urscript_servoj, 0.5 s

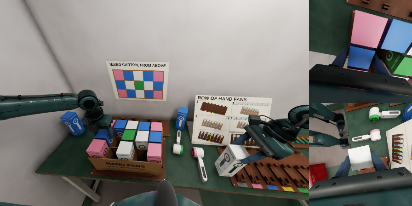R joints 86 85 -90 120 -72 74 -62, 351 -298 195, -1 41 -91, 100 4 1, 55. L joints 102 62 -113 114 90 -76 51, 409 281 154, 0 0 -100, 0 -100 0, 64. Torso joints 419. Base. Head 5 36. Camera 117 8 577, 81 7 -59, 9 -100 0
servoj([1.4980, 1.4881, -1.5755, 2.0895, -1.2502, 1.2864, -1.0782]) # right
rq_move(127) # right
servoj([1.7794, 1.0809, -1.9799, 1.9908, 1.5659, -1.3298, 0.8899]) # left
rq_move(106) # left
set_torso([0.419])
set_base([0.000, 0.000, 0.0000])
set_head([0.0874, 0.6298])

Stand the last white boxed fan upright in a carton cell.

servoj([1.7663, 1.3693, -1.5027, 2.1022, -1.0899, 1.4896, -0.8459]) # right
rq_move(136) # right
servoj([1.8729, 1.1104, -1.9329, 1.9900, 1.6521, -1.4384, 0.8314]) # left
